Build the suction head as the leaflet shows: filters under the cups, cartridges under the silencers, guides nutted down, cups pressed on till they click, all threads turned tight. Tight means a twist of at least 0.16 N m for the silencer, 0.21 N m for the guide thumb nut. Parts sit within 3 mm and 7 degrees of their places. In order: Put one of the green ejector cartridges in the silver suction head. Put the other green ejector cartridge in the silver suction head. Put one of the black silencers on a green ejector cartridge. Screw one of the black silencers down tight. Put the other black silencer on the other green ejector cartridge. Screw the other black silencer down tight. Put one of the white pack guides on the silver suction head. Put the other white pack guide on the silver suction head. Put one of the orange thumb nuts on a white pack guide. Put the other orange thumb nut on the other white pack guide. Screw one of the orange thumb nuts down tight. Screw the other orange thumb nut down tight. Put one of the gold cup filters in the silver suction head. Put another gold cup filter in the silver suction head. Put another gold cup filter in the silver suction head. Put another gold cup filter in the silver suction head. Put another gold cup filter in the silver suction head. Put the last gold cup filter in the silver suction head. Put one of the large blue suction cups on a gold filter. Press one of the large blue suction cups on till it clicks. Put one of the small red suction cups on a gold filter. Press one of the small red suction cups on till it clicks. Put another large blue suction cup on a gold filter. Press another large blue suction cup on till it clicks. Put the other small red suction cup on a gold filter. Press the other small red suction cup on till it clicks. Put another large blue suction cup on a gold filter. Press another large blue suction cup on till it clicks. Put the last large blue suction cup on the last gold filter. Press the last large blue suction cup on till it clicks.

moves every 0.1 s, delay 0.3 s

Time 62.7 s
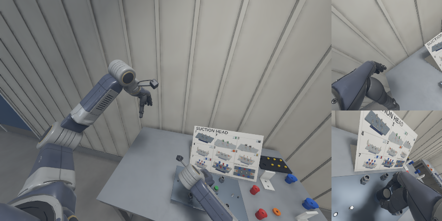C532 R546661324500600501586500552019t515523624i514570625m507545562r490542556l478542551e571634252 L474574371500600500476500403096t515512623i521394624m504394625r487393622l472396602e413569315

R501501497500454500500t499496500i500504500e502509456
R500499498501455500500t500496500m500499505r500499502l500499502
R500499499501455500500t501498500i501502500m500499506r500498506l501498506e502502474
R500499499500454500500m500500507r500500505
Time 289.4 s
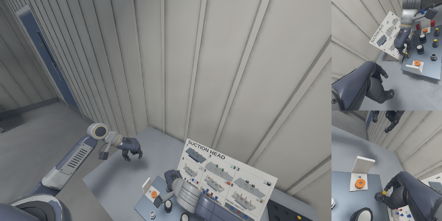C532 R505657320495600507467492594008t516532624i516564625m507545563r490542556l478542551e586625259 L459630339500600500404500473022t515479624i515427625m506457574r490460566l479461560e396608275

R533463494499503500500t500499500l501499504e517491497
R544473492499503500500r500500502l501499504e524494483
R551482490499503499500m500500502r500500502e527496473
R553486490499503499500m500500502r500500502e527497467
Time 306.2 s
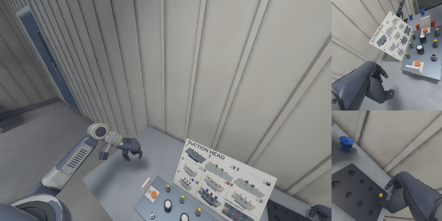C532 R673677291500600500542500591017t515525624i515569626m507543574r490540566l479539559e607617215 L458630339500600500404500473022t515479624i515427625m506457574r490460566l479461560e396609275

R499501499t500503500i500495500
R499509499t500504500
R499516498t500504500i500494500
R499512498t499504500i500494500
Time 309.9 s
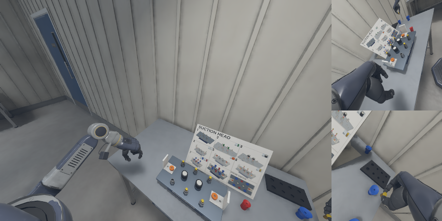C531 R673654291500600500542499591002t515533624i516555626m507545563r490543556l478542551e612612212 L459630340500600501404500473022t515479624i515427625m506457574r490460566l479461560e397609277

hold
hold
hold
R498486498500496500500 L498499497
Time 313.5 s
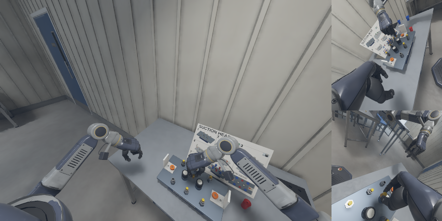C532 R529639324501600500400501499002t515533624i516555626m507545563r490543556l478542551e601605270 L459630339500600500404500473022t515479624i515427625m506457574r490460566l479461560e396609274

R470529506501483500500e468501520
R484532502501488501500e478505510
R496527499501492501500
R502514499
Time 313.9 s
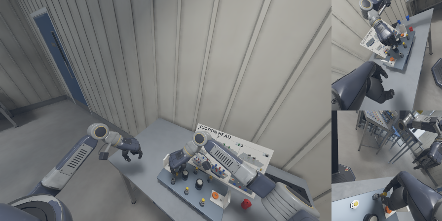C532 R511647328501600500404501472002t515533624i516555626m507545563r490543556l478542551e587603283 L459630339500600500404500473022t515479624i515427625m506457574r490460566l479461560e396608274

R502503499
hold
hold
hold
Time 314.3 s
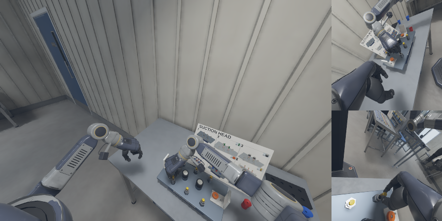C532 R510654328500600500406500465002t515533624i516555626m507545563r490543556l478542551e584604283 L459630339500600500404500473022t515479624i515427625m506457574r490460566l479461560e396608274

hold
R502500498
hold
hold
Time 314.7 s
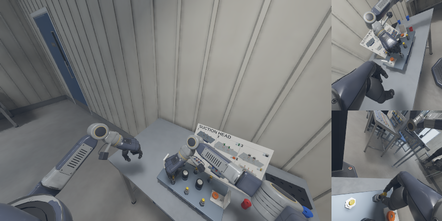C532 R510654328500600500406500465002t515533624i516555626m507545563r490543556l478542551e584605283 L459630339500600500404500473022t515479624i515427625m506457574r490460566l479461560e396608274

hold
R501500500
R501500501
R501501501
R501503500
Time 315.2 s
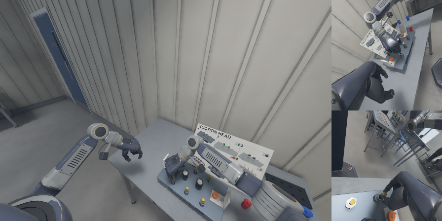C532 R510654328500600500406500465002t515533624i516555626m507545563r490543556l478542551e584605283 L459630339500600500404500473022t515479624i515427625m506457574r490460566l479461560e396608274

R501504499
R501504499
R501505499
R501505499t500512497
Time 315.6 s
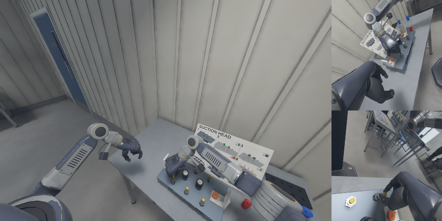C532 R510655329500600500406500465002t515533624i516555626m507545563r490543556l478542551e583605283 L459630339500600500404500473022t515479624i515427625m506457574r490460566l479461560e396608274

R501505498
R501505498
R501505499
R501504499
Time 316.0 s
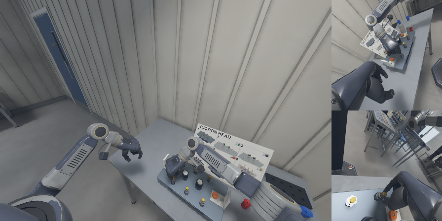C532 R510658329500600500406500465002t515533624i516555626m507545563r490543556l478542551e583606283 L459630339500600500404500473022t515479624i515427625m506457574r490460566l479461560e396608274

R501504499
hold
R501501499
hold
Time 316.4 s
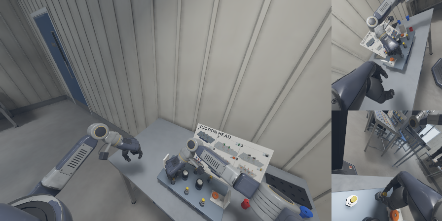C532 R510660329500600500406500465002t514534624i516555626m507545563r490543556l478542551e582607283 L459630339500600500404500473022t515479624i515427625m506457574r490460566l479461560e396608274

hold
R501499499
hold
R501500499
hold
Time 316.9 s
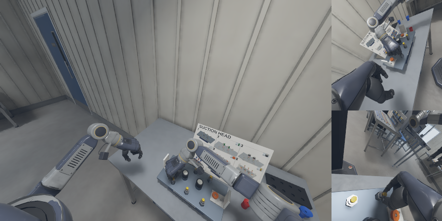C532 R510660329500600500406500465002t514534624i516555626m507545563r490543556l478542551e582607283 L459630339500600500404500473022t515479624i515427625m506457574r490460566l479461560e396608275

R501499499
hold
hold
hold
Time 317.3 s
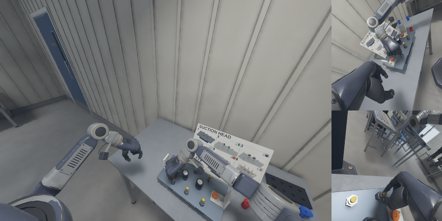C532 R510660329500600500406500465002t514534624i516555626m507545563r490543556l478542551e582607283 L459630339500600500404500473022t515479624i515427625m506457574r490460566l479461560e396608275

R501500499t501508498i502490497
R501501499t500502499i500497499
Rt500499500i500501500
R501499499t500498500i500502500
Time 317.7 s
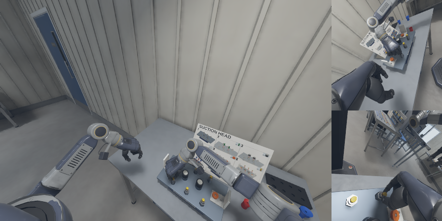C532 R510660329500600500406500465002t514534624i516555626m507545563r490543556l478542551e582607283 L459630339500600500404500473022t515479624i515427625m506457574r490460566l479461560e396608274

R501489499500501500500t500497500i500503500
R502475499500502500500t500496500i499505500m500500501r500500501
R507462496500506500500t500488500i499515499m500498504r500498503l500498504
R514455493500510500500t500481500i499521499m500499507r500498506l500499503e522489495
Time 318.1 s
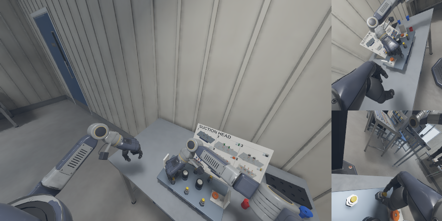C532 R510659329500600500406500466006t514531624i516558626m507545563r490543556l478542551e583606283 L459630339500600500404500473022t515479624i515427625m506457574r490460566l479461560e396608274

R528463488500512500500t501484500i500519500m499500505r500499504l501498506e530494485 L501499498
R541477483500512500500t501491500i500511500m499500506e534503473
R548490480499512500500m500500505r500500502l501499504e534508464
R550497479499512500500l500500502e530510460
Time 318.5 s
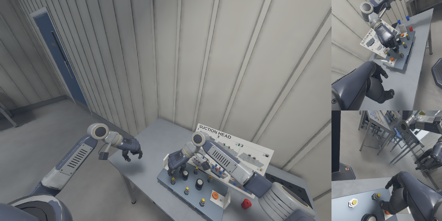C532 R517642327500600501402501479032t514514624i515578625m507543569r490541561l478540555e593603279 L459630339500600500404500473022t515479624i515427625m506457574r490460566l479461560e396609274

R550500479500512500500r500500502e526511456
R550500479500512500500r500500502l500500501e522510455
R550500479499512500500r500500502e518508456
R549500479499512500500r500500502e513506457
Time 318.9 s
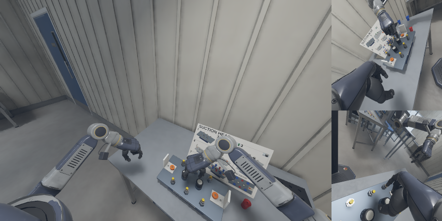C532 R538639319500600501400500497037t515511624i515582625m507543574r490541563l479539559e606608261 L459630339500600500404500473022t515479624i515427625m506457574r490460566l479461560e396609274

R550499480499512500500e510505458
R550499480500512499500e506504459
R550500480500512499500e504503461
R549500480499512500500e502501464
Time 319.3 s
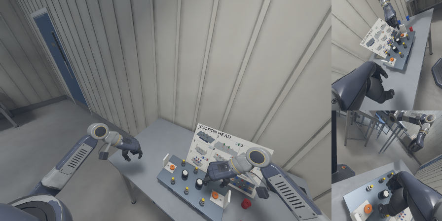C532 R561639310499600500401499517037t515511624i515582625m507543574r490540566l479539560e612611241 L459630339500600500404500473022t515479624i515427625m506457574r490460566l479461560e396608275

R549500480499512500500e500500467
R550499480499512499500e499499470
R550499480500512499500e499498473
R549499479500512500500e499496475
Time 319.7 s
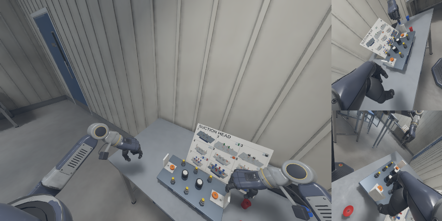C532 R583639302500600500406500535037t515511624i515582625m507543574r490541566l479539560e613612224 L459630339500600500404500473022t515479624i515427625m506457574r490460566l479461560e396608275

R549499479500512500500e499495479
R549500480499512500500e500494483
R550500480499512499500e502493486
R550499480500512499500e503492487
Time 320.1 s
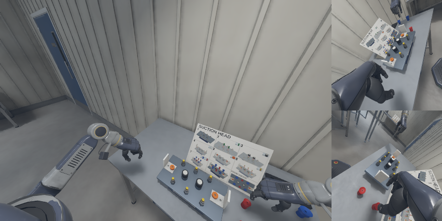C532 R605639293500600501414499552037t515511624i515582625m507543574r490541566l479539560e612611212 L459630339500600500404500473022t515479624i515427625m506457574r490460566l479461560e396609275

R549499480500513499500e503491489
R549500480500513500500e504490492
R549500480500512500500
R549500480500512499500
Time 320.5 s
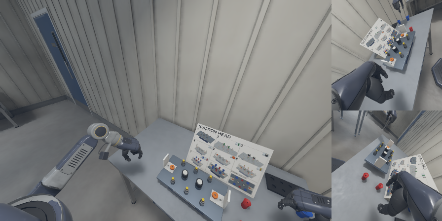C532 R627639285500600500426500567037t515511624i515582625m507543574r490541566l479539560e613608206 L459630339500600500404500473022t515479624i515427625m506457574r490460566l479461560e396608275

R547505480500512499500
R543515482500512499500e506492501
R532530487499512499500
R518543491499512499500
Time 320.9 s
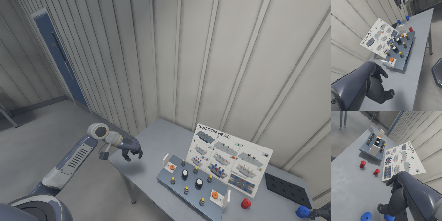C532 R649640276499600500440499580037t515511624i515582625m507543574r490541566l479539560e615604205 L459630339500600500404500473022t515479624i515427625m506457574r490460566l479461560e396608275

R507551496500512499500
R501551499500512499500
R498542500500509499500e488515501
R498530499500506499500
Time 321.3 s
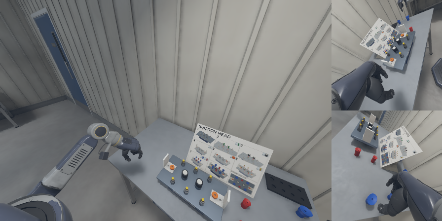C532 R659655272500600500454500589037t515511624i515582625m507543574r490541566l479539560e614605206 L458630339500600500404500473022t515479624i515427625m506457574r490460566l479461560e395608275

R499515499
R499504499
hold
hold
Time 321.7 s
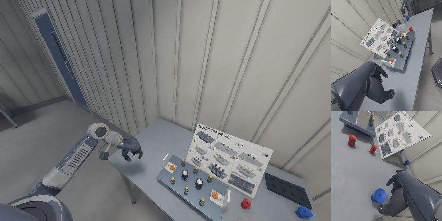C532 R659672272500600500465500594037t515511624i515582625m507543574r490541566l479539560e609613207 L459630339500600500404500473022t515479624i515427625m506457574r490460566l479461560e396609275

hold
hold
R498499500
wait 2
R499499499
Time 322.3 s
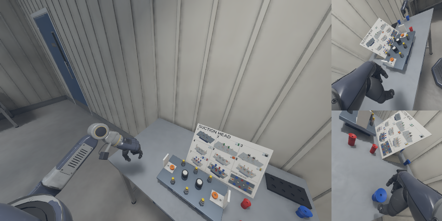C532 R659672273500600500465500594037t515511624i515582625m507543574r490541566l479539560e609613207 L459630339500600500404500473022t515479624i515427625m506457574r490460566l479461560e396609275

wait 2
R499512498t500505500i500495500
R499522497
R499516498i500495500
R499505499500501500500t500504500i500495500
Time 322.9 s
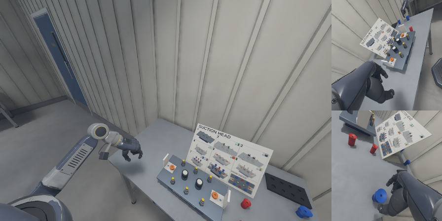C532 R659673272500600500465500594037t515511624i515582625m507543574r490541566l479539560e609613207 L459630339500600500404500473022t515479624i515427625m506457574r490460566l479461560e396609275

Rt500504500i500495500
R500499499500500500500t500504500i500495500
Rt500504500i500495500
Rt499500500i500499500
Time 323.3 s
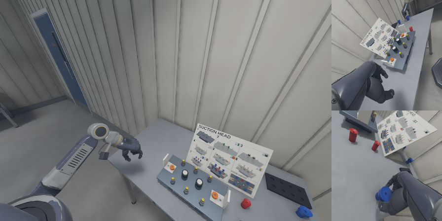C532 R659679272500600500466500594027t515518624i515574625m507543574r490541566l479539560e608615209 L458630339500600500404500473022t515479624i515427625m506457574r490460566l479461560e396609275

Rt500501500m500500499r500500499l500500499
hold
Rt500503500i500498500
R499497499m500500499r500500499l500500499
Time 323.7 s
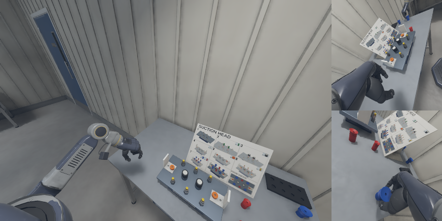C532 R659679272500600499465501594025t515518625i515573625m507543574r490541566l479539559e608615209 L459630339500600500404500473022t515479624i515427625m506457574r490460566l479461560e396609275

R499487499i500497500
R499474499500499500500
R499460500500495500500e508488492
R500449499500492500500e514481493
R499445499500490500500e516478496
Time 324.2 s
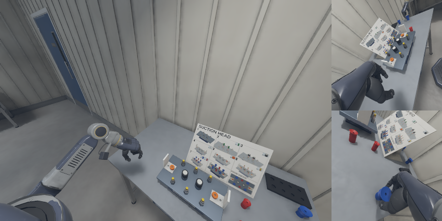C532 R659676272500600499465501594024t515519625i515573626m507544572r490540564l478539558e608614208 L458630339500600500404500473022t515479624i515427625m506457574r490460566l479461560e396608275

R498445500500490500500e516477499
R495446501500490501500e514478500
R489449503500490501500e511481500
R474461507500489500500e505490498
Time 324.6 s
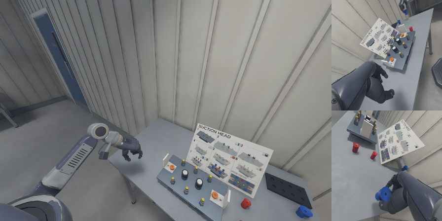C532 R659653272501600499454501589024t515519625i515572626m507543572r490540564l478539558e614605205 L458630339500600500404500473022t515479624i515427625m506457574r490460566l479461560e396608275

R459474511500489500500e498501496
R450487513500490501500e493510497
R447495515500490501500e491514500
R447499515500490501500e492514502
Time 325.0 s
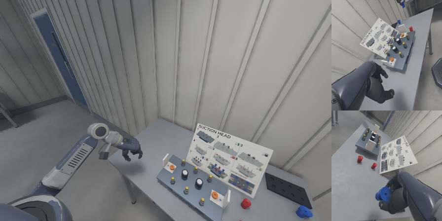C532 R651633274501600500440501580024t515519625i515572626m507543572r490540564l478539558e616600203 L458630339500600500404500473022t515479624i515427625m506457574r490460566l479461560e395608275

R447500515500490501500e493513504
R448500515501490501500e494511506
R448500515501490501500e496510508
R447500515500490500500e498509512
